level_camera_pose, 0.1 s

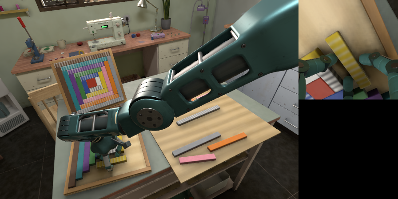R -188 555 361, 0 100 0, -74 0 -68, 44, tips 0 -30 153, 26 15 152, -26 15 152. Base. Camera 583, -4 60 80, 100 7 0
R453639340500600500426500432044t500500500i500500500m500500500 B500500500

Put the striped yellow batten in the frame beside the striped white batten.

R453639340500600501426501432044
